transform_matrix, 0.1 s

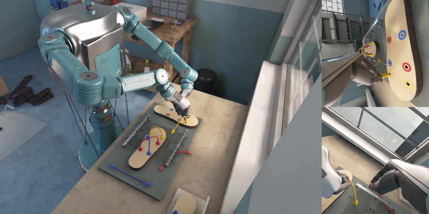R 586 -67 170, 0 17 -98, 100 -3 0, 0, tips 15 39 124, 16 54 125, 7 44 68. L 588 13 86, 61 -31 -73, 50 87 5, 0, tips 16 -37 126, 17 -54 126, 7 -45 63. Base. Camera 806 -745 817, -33 68 -65, 89 46 3
right matrix: 0.030 1.000 0.003 0.586 0.984 -0.030 0.175 -0.067 0.175 -0.002 -0.985 0.170; gripper: 0.000; thumb: 0.015 0.039 0.124; index: 0.016 0.054 0.125; middle: 0.007 0.044 0.068
left matrix: -0.615 0.499 0.611 0.588 0.396 0.865 -0.307 0.013 -0.682 0.053 -0.729 0.086; gripper: 0.000; thumb: 0.016 -0.037 0.126; index: 0.017 -0.054 0.126; middle: 0.007 -0.045 0.063
base: 0.000 0.000 0.000

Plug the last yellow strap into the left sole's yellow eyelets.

right matrix: -0.169 0.985 -0.021 0.584 0.976 0.170 0.133 -0.100 0.134 0.001 -0.991 0.151; gripper: 0.008; thumb: 0.015 0.030 0.125; index: 0.015 0.063 0.126; middle: 0.007 0.043 0.073
left matrix: -0.615 0.499 0.611 0.588 0.396 0.865 -0.307 0.013 -0.682 0.054 -0.729 0.087; thumb: 0.016 -0.053 0.121; index: 0.019 -0.039 0.122; middle: 0.007 -0.044 0.063
